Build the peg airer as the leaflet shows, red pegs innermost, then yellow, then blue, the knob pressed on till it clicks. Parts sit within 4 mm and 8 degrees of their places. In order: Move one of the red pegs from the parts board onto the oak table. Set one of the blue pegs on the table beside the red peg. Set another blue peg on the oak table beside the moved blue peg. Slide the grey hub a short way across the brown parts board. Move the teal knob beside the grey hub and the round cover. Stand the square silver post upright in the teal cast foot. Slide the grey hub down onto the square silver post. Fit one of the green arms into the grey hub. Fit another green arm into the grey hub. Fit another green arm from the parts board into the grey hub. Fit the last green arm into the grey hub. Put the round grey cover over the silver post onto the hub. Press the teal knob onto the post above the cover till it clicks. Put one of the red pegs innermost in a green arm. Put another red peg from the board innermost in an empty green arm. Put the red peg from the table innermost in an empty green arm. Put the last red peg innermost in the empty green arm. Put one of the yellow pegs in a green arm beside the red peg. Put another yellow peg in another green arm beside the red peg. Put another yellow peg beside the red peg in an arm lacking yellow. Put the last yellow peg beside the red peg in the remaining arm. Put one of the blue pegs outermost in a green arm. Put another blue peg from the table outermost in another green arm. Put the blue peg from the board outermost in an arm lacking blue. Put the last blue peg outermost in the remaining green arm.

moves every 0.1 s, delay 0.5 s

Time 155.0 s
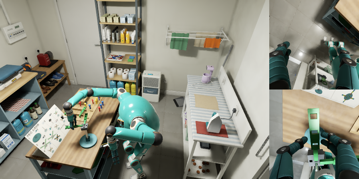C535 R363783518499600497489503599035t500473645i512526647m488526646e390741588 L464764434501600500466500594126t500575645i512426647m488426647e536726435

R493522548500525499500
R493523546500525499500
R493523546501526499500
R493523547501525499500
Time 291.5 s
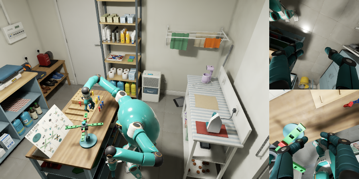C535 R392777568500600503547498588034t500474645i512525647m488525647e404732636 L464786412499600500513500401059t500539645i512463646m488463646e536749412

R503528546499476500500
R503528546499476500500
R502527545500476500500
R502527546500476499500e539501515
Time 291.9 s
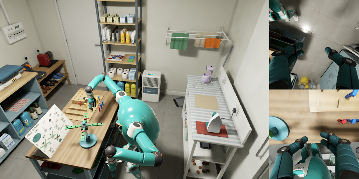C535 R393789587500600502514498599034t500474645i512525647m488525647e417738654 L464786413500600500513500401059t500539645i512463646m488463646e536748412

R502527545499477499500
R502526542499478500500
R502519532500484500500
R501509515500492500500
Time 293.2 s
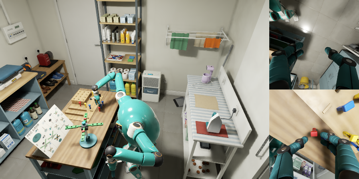C535 R396814628500600500445500584034t500474645i512525647m488525647e454739671 L464786412500600500513500401059t500539645i512463646m488463646e536749412

R500517500
R500509500
hold
hold
hold
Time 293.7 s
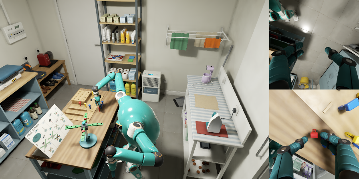C535 R396819628499600500447499585034t500474645i512525647m488525647e453739671 L464786412500600500513500401059t500539645i512463646m488463646e536749412

hold
Rt500505500i500495500m500495500
hold
Ri500495500m500495500
Rt500505500i500495500m500495500
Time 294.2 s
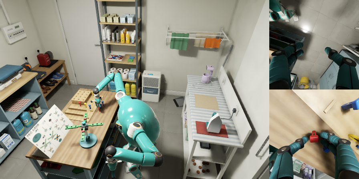C535 R396824628499600501447499585034t500474645i512525647m488525647e451739671 L464786412500600500513500401059t500539645i512463646m488463646e536749412

Rt500505500i500495500m500495500
Rt500502499i500498499m500498499
Rt500506498i500495498m500495498
R500501500t500511496i500492497m500492497
Rt500512495i500491497m500491497
Rt500512495i500491497m500490497
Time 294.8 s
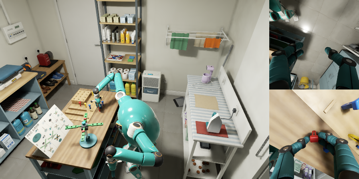C535 R396824628499600501447499585022t500480645i512519647m488519647e451739671 L464786412500600500513500401059t500539645i512463646m488463646e536749412

Ri500491497
Ri500496499m500488496
Rt500510497i500498500m500487496
hold
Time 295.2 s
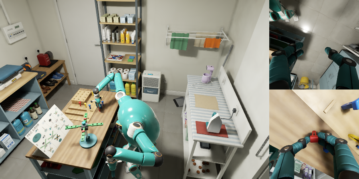C535 R396824628499600501447499585019t500482645i512517646m488518646e451739671 L464786412500600500513500401059t500539645i512463646m488463646e536749412

hold
hold
R500488500t500508497i500499499m500489496
R500467500t500507497i500499500m500490497e512501503
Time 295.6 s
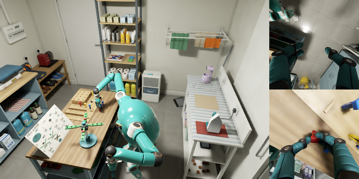C535 R396824628499600501447499585014t500484644i512512645m488519646e451739671 L464786412500600500513500401059t500539645i512463646m488463646e536749412

R500452499
R500448500t500506498i500500501m500489496
R499449500
R499449500
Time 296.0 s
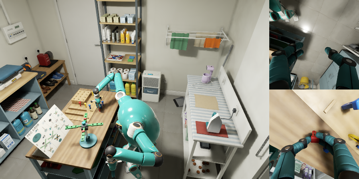C535 R396823628499600501447499585014t500484644i512512645m488519647e451739671 L464786412500600500513500401059t500539645i512463646m488463646e536749412

R499449499t500506498m500491497
R499448499i500501500m500492498e490503499
R497451492500501499500t500505498
R495456481500503499500
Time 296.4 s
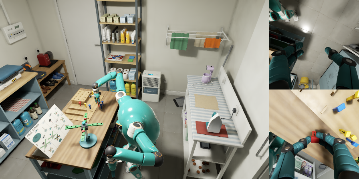C535 R396803628498600501447498585015t500484644i512513646m488519647e456739672 L464786412500600500513500401059t500539645i512463646m488463646e536749412

R492467469500504499500i500501500m500490497
R489481458500505499500t500504499
R487490452501505499500
R486494449501505500500
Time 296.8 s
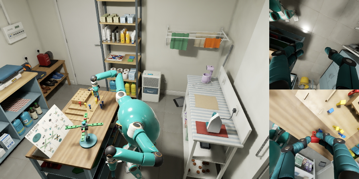C535 R396781627498600500447499585015t500484645i512513646m488519647e455739672 L464786412500600500513500401059t500539645i512463646m488463646e536749412

R487496449500506500500e454495470
R488496449500506500500t500505498i500502500m500492497
R488495450500506500500
R487496450500506499500t500504498i500499499
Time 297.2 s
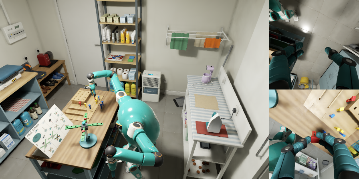C535 R392769613499600500453499588015t500484645i512513646m488519647e440738667 L464786412500600500513500401059t500539645i512463646m488463646e536749411

R487496450499506500500i500497499
R488496450499505500500t500506498i500496499m500491497e474489458
R488495450500505500500t500508497i500496499m500490497e480484457
R488495450500506500500t500509497e484483456
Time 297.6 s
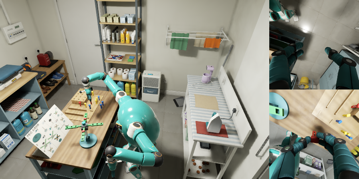C535 R387766591500600501460499592016t500483645i512514646m488518647e419736655 L464786413500600500513500401059t500539645i512463646m488463646e536749412

R488496450500506500500i500497499e487484455
R488495450500505500500m500489496e489487453
R488496450500505500500t500507498i500499500m500490497e490491450
R488497450500506500500t500506498m500491497e496489452
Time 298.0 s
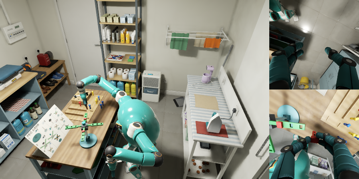C535 R381764569501600501468500595015t500483645i512512645m488518646e404734637 L464786413500600500513500401059t500539645i512463646m488463646e536749412

R487495450499506501500i500501500e500487450
R487495451499506501500t500505498i500501500m500492497
R489501456500505500500t500504499
R491511464500504500500i500501501
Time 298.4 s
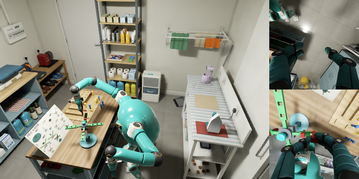C535 R375762548503600502476499597013t500484645i512510644m488518647e398727617 L464787413500600500513500401059t500539645i512463646m488463646e536748412

R494515477m500491497
R497508491
Rm500492498
Ri500501500m500493498
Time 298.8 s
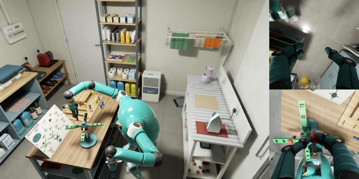C535 R370760526503600501485499599014t500484645i512510644m488519647e396723594 L464786412500600500513500401059t500539645i512463646m488463646e536749412

Rt500504499
R500500499t500503499m500494498
Ri500501500
hold
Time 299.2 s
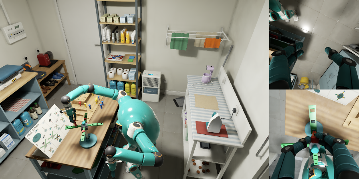C535 R367765518503600501488499599014t500483645i512511645m488518646e396725583 L464786412500600500513500401059t500539645i512463646m488463646e536749412

hold
R500501499500493500500
R499502498500486500500t500505498i500499500m500492498
R499502498500483500500
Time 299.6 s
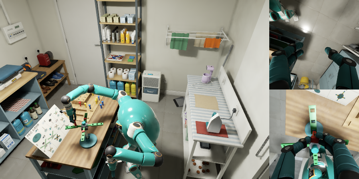C535 R367765518503600501487499599015t500483645i512512645m488518647e396725583 L464786412500600500513500401059t500539645i512463646m488463646e536749412

R499501498501484500500
R499501499501490500500
Rm500493498
hold
Rt500504499
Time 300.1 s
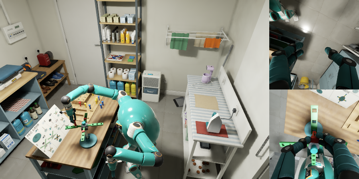C535 R367765518503600501478499597015t500483645i512512645m488518647e396726582 L464786412500600500513500401059t500539645i512463646m488463646e536749412

Ri500501500
hold
Rt500504499m500494498
hold
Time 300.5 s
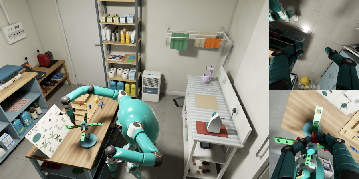C535 R367765517502600503463498593015t500483645i512512645m488518647e396727581 L464786412500600500513500401059t500539645i512463646m488463646e536749412

hold
R500501500
R500501500501500500500t500503499
R500503501
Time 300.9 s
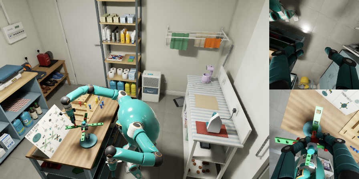C535 R367765517502600503463498593015t500483645i512512645m488518647e396727581 L464786412500600500513500401059t500539645i512463646m488463646e536749412

R500505500
R500506500
R501506500
R501504500
R500502500
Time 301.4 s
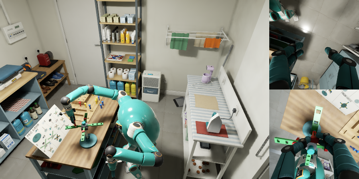C535 R367766517502600503463498593016t500483646i512513645m488518647e396727581 L464786412500600500513500401059t500539645i512463646m488463646e536749412

hold
hold
hold
hold
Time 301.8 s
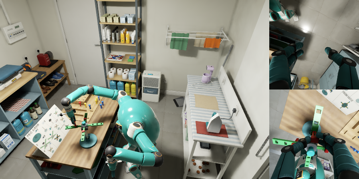C535 R367768517502600503463498593016t500483646i512513645m488518647e395728581 L464786412500600500513500401059t500539645i512463646m488463646e536749412

hold
R500507500
R500513500
R500516501499500500500
R500515501
R501515500
R501514500
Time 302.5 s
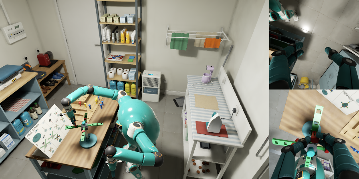C535 R367769517502600503463498593016t500483646i512513645m488518647e395728582 L464786412500600500513500401059t500539645i512463646m488463646e536749412

R501512500
R500508500
R500504500
hold
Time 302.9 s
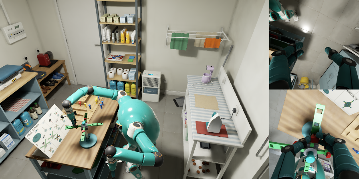C535 R367775517502600502463499593016t500483646i512513645m488518647e393731584 L464786413500600500513500401059t500539645i512463646m488463646e536749412

hold
Rm500495499
Rt500501500m500498500
Rt500499500i500501500m500501500
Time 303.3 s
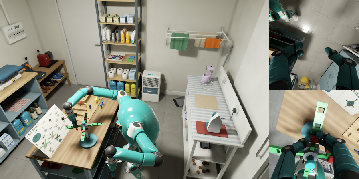C535 R367780517502600503463498593016t500483646i512513645m488518647e392733585 L464786412500600500513500401059t500539645i512463646m488463646e536749412

Rt500498500i500502500m500502500
Rt500496500i500504500m500503500
Rt500495500i500505500m500504500
Rt500494500i500508501m500505500
Ri500507501m500503500
Ri500506501
hold
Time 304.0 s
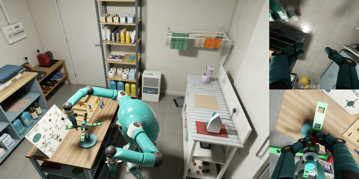C535 R367780517502600503463499593019t500481646i512514645m488520647e392733585 L464786412500600500513500401059t500539645i512463646m488463646e536749412

hold
hold
Ri500501500m500500499
hold
